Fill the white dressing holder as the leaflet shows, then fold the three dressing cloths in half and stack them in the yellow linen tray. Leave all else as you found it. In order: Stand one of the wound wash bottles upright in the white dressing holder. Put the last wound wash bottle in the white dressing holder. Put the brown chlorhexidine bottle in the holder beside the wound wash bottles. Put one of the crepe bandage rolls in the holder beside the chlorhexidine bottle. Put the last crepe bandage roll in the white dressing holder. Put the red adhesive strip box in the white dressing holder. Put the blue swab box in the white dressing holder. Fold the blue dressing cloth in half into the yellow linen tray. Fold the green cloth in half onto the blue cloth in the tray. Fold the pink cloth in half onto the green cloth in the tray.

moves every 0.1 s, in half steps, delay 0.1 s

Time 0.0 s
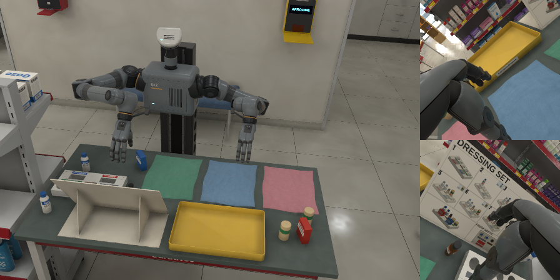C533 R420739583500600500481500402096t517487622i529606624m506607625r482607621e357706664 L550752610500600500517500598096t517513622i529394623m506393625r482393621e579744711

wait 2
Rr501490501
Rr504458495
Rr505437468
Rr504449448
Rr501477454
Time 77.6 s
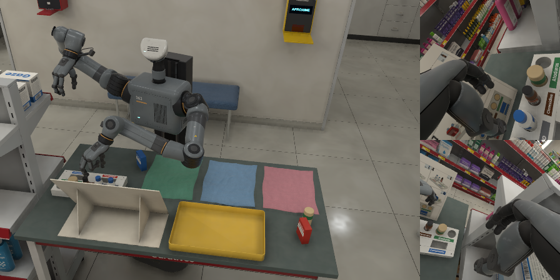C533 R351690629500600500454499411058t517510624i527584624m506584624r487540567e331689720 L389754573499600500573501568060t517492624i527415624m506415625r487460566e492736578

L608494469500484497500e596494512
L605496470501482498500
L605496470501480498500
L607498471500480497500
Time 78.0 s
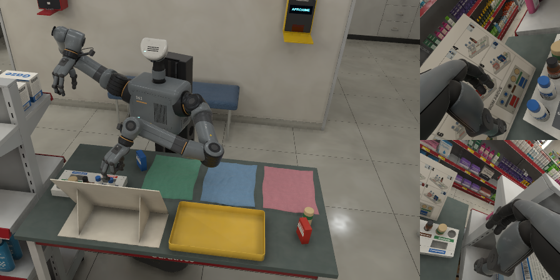C533 R351690629500600500454499411058t517510624i527584624m506584624r487540567e331688720 L412753566500600500564500577060t517492624i527415624m506415625r487460566e513736581

L607498471500480497500
L604498471501478498500
L605500470501478498500
L604500471501478498500
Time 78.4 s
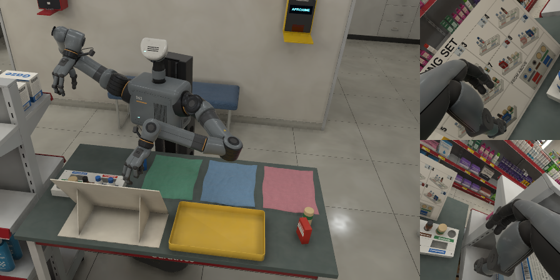C533 R351690629500600500454499411058t517510624i527584624m506584624r487540567e331689720 L438753559500600500549500587060t517492624i527415624m506415625r487460566e538732593

L605500472500478500500
L607500471498478499500
L605500472500478497500
L601500474501478498500
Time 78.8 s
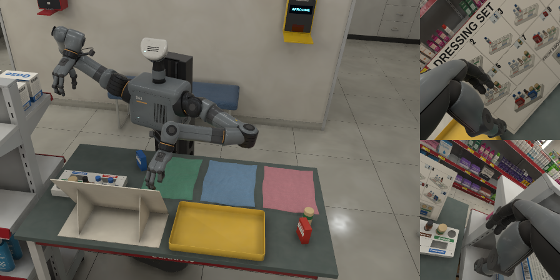C533 R352690629500600500454499411058t517510624i527584624m506584624r487540567e331689720 L459753553500600500535500594060t517492624i527415624m506415625r487460566e551726604

L600502476501480498500
L600502476498480499500
L604500477498478499500
L607500479498478499500
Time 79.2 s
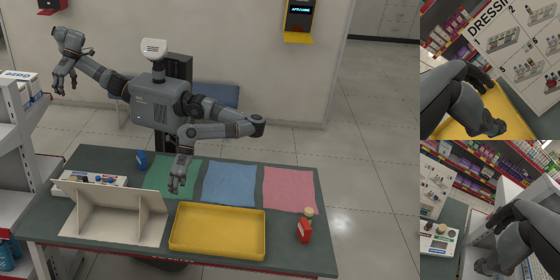C533 R351690629500600500454499411058t517510624i527584624m506584624r487540567e331689720 L481753548499600500520500598060t517492624i527415624m506415625r487460566e561722620

L609502483500476497500
L609504486500476497500
L610504489500478497500
L610504492500478500500
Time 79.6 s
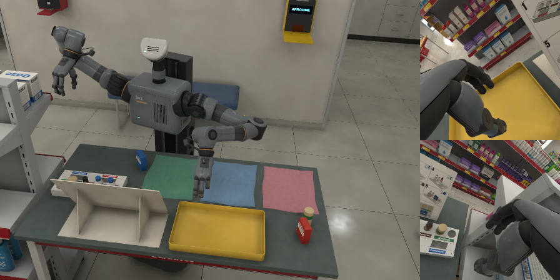C533 R351690629500600500454499411058t517510624i527584624m506584624r487540567e331688720 L506753545500600500503500600060t517492624i527415624m506415625r487460566e564733632

L610504495500476500500e503526547
L611506497500476497500
L608506501500478497500
L607506502500478500500
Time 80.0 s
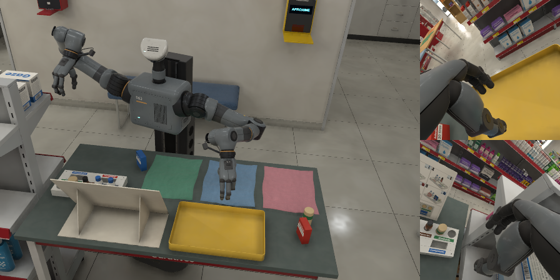C533 R352690629500600500454499411058t517510624i527584624m506584624r487540567e331689720 L530755544500600500486500599060t517492624i527415624m506415625r487460566e565740643

L608506503500478500500
L610506502500478497500e500504526
L608506503500478497500e501498521
L608504503500478500500e500500516
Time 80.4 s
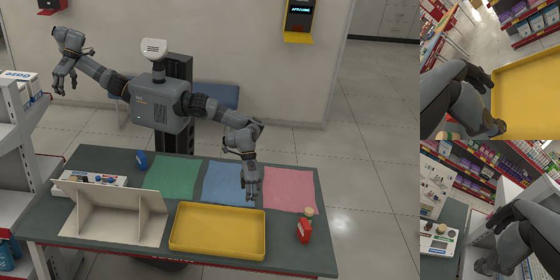C533 R352690629500600500454499411058t517510624i527584624m506584624r487540567e331688720 L554756545500600500469500595060t517492624i527415624m506415625r487460566e565743650

L608504503500478500500e501500508
L607504502500478497500e502498504
L608506501500478497500e503494500
L610506502498478499500
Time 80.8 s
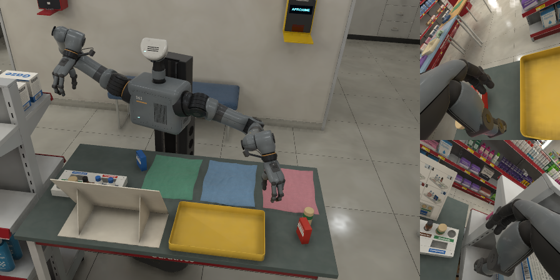C533 R351690629500600500454499411058t517510624i527584624m506584624r487540567e331689720 L578757546500600500454499589060t517492624i527415624m506415625r487460566e565743652

L608504503498478499500
L608502503500478497500
L610504502500478497500
L607510502498478499500e505480478
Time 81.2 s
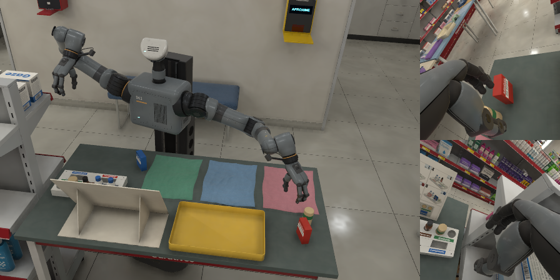C533 R352690629500600499454499411058t517510624i527584624m506584624r487540567e331689720 L601759547500600501440499580060t517492624i527415624m506415625r487460566e565741649

L594530502498480499500
L573554503500484497500
L540562502
L511554499498498499500
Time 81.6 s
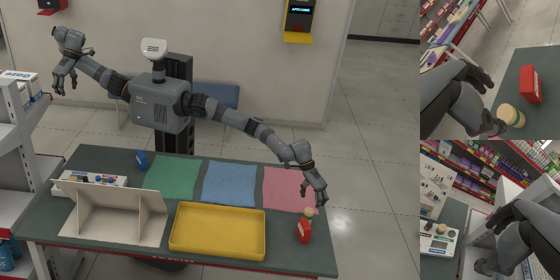C533 R352690629500600500454499411058t517510624i527584624m506584624r487540567e331688720 L620768548500600501430499571060t517492624i527415624m506415625r487460566e566739645

L498532499
hold
L499500502
hold
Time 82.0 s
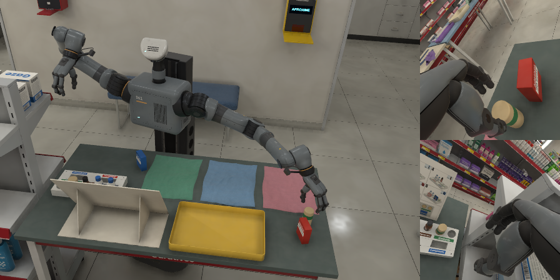C533 R351690629500600500454499411058t517510624i527584624m506584624r487540567e331688720 L620773548500600500430500571060t517492624i527415624m506415625r487460566e565742645

hold
hold
L498506499
L500514500
L500524500
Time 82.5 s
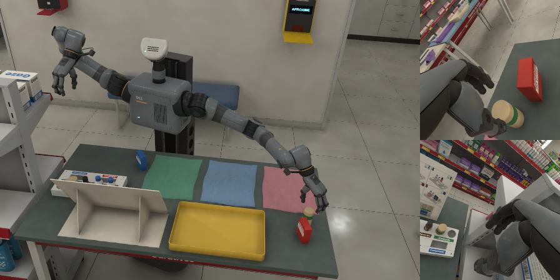C533 R351690629500600500454499411058t517510624i527584624m506584624r487540567e331688720 L620774548500600500430500571060t517492624i527415624m506415625r487460566e565742646

L499530502
L499534502
L500532500
L500526500
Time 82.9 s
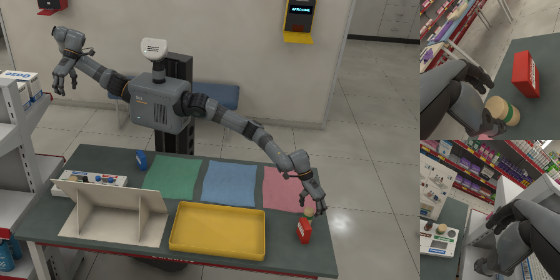C533 R352690629500600500454499411058t517510624i527584624m506584624r487540567e331688720 L620780548500600500430500571060t517492624i527415624m506415625r487460566e564744646

L498516499
L499508502
hold
L500500500
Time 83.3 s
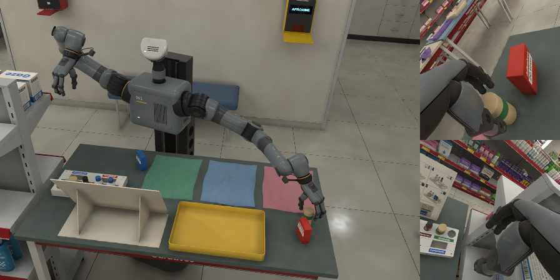C533 R352690629500600500454499411058t517510624i527584624m506584624r487540567e331688720 L620784548500600500430500571060t517492624i527415624m506415625r487460566e563746646

hold
Lt500497500i500503500m500503500
Lt500495500i499505500m500505500
Li499505500m500505500
Lt500496500i500505500m500505500
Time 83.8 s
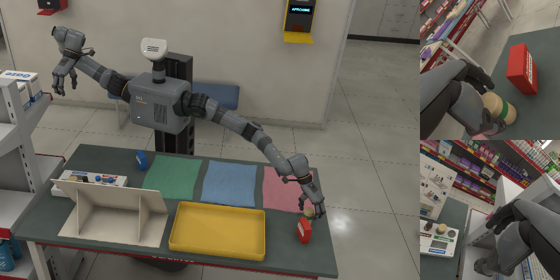C533 R352690629500600500454499411058t517510624i527584624m506584624r487540567e331688720 L620784548500600500430500571054t517489624i527419625m506418625r487460566e563746646

Lt500496500i500505500m500505500
Lt500496500i500505500m500505500
Lt500496500i500505500m500505500
Lt500496500i500505500m500505500
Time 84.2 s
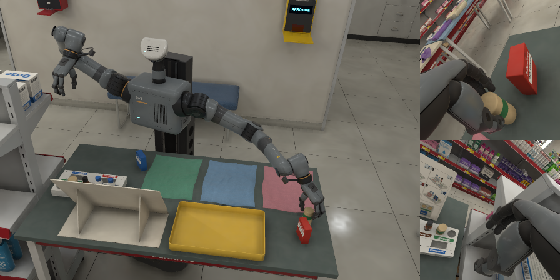C533 R352690629500600500454499411058t517510624i527584624m506584624r487540567e331688720 L620784548500600500430500571043t517484624i526425625m506425625r487460566e563746646

Lt500496500i500505500m500505500
Lt500496500i500504500m500505500
Lt500501500i500504500m500500499
Lt500499500i500499500m500501500
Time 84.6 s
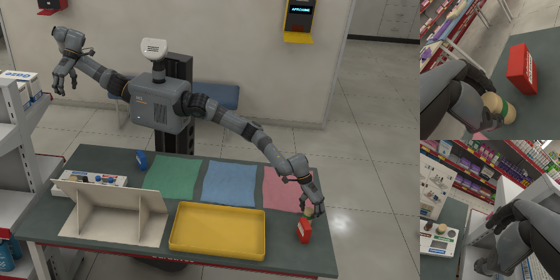C533 R351690629500600500454499411058t517510624i527584624m506584624r487540567e331688720 L620784548500600500430500571037t517482624i526430625m506429625r487460566e563746646

Lt500495499i500501500m500503499r500500499
Lt500494499r500500498
Lr500500497
Li500502499r500500497
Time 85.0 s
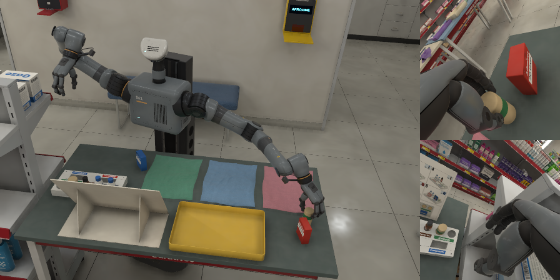C533 R352690629500600500454499411058t517510624i527584624m506584624r487540567e331688720 L620784548500600500430500571035t517481624i526430625m506429625r487460565e563746646

hold
Lr500499498
hold
hold
hold
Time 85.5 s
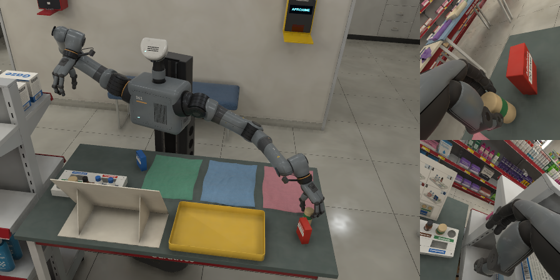C533 R352690629500600500454499411058t517510624i527584624m506584624r487540567e331688720 L620784548500600500430500571034t517480623i526431624m506429625r487459561e563746646

hold
L499500502
hold
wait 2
L500484500
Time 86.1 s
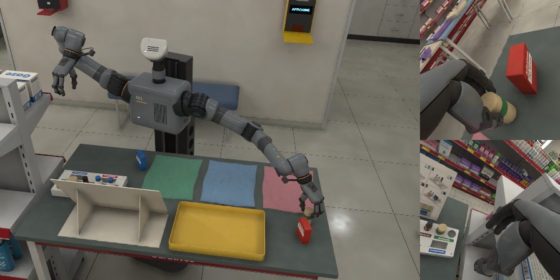C533 R352690629500600500454499411058t517510624i527584624m506584624r487540567e331688720 L619784548500600500430500571034t517480623i526431624m506430624r487459561e563746646

L500466500
L498444499e510476500
L497428500e513470497
L497410500e511466493
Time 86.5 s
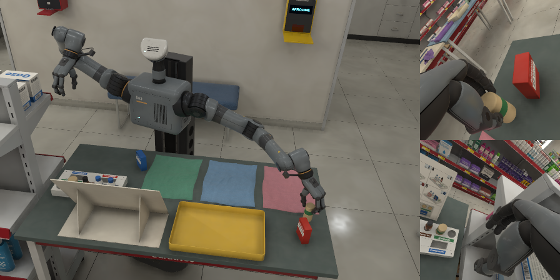C533 R352690629500600500454499411058t517510624i527584624m506584624r487540567e331689720 L620775548500600500430500571033t517480623i526431624m506430624r487459561e564744646

L491402498e509464492
L460416495500508500500
L424444495502516501500
L400472496502520501500
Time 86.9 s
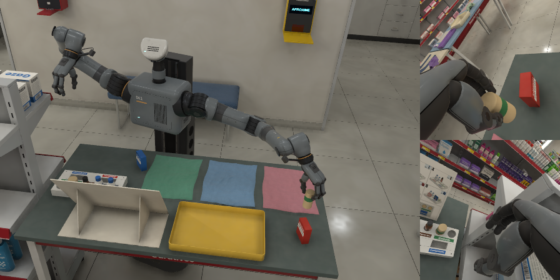C533 R352690629499600500454499411058t517510624i527584624m506584624r487540567e331688720 L614757548500600500433500574033t517480623i526431624m506430624r487459561e566737646

L390488495502522501500
L387498496502522501500m500503499
L389500494502522501500t500496500r500500499e497510513
L389500494502524501500e500504510
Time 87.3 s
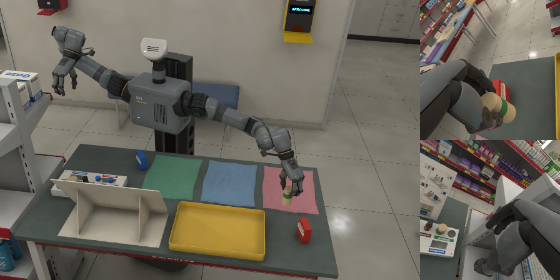C533 R351690629500600500454499411058t517510624i527584624m506584624r487540567e331688720 L591754546500600500445500584033t517480623i526431624m506430624r487459561e565740649

L386500494500524503500
L386500494500522503500i500502500m500503499
L386498494502522501500
L386498494502524501500
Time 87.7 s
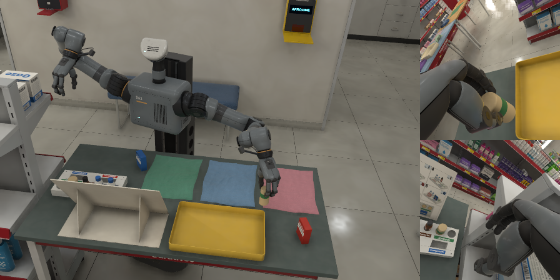C533 R351690629500600500454499411058t517510624i527584624m506584624r487540567e331689720 L566753545500600500460500592032t517479624i526431624m506431624r487459561e565742650

L389498494500522503500e501494483
L389496494500522503500e502488478
L390496495500522500500e502486473
L390496495500522500500e501486470
